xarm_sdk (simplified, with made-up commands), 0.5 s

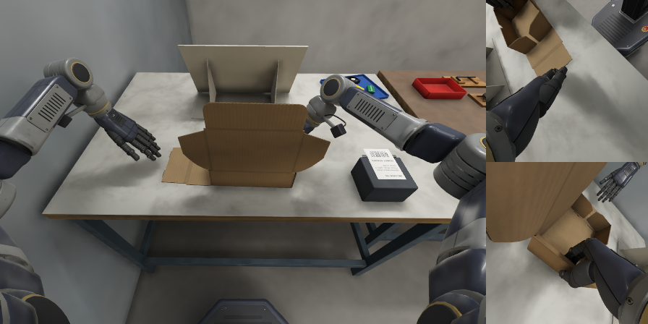R 559 -144 820, 0 -10 -100, -8 99 -10, 3, tips 17 36 124, 24 55 124, 5 53 123, -10 43 55, -22 41 51. L 553 376 849, 1 40 -92, 3 91 40, 30, tips 55 -104 74, 27 -144 96, 5 -154 102, -18 -145 98, -40 -123 85. Base. Head 0 50. Camera 110 1 1326, 64 0 -77, 0 -100 0
right.set_servo_cartesian([558.8, -144.0, 820.3, -174.3, -0.5, -175.4])
right.set_gripper_position(29)
right.move_thumb(16.5, 36.1, 124.0)
right.move_index(23.6, 55.3, 124.4)
right.move_middle(4.5, 53.3, 123.1)
right.move_ring(-10.2, 43.3, 54.8)
right.move_little(-22.1, 41.4, 51.2)
left.set_servo_cartesian([553.1, 376.1, 849.0, 156.2, -0.3, 178.4])
left.set_gripper_position(264)
left.move_thumb(55.1, -103.8, 74.4)
left.move_index(27.2, -143.6, 96.3)
left.move_middle(4.8, -153.7, 101.5)
left.move_ring(-17.9, -145.0, 97.6)
left.move_little(-40.3, -123.1, 84.9)
base.move(0.0, 0.0, 0.0)
head.move(0.1, 49.9)

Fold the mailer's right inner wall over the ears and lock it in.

right.set_servo_cartesian([557.8, -144.3, 820.9, -174.3, -0.5, -176.9])
right.set_gripper_position(72)
right.move_thumb(16.5, 32.9, 124.4)
right.move_index(23.4, 58.6, 124.4)
right.move_middle(4.5, 56.9, 123.3)
right.move_ring(-10.3, 43.4, 54.1)
right.move_little(-21.5, 41.3, 51.1)
left.set_servo_cartesian([555.6, 372.3, 840.2, 153.9, 0.1, 178.4])
left.set_gripper_position(265)
left.move_index(26.6, -143.7, 95.9)
left.move_middle(4.0, -153.1, 102.1)
left.move_ring(-17.9, -144.4, 97.2)
left.move_little(-39.7, -122.5, 85.5)
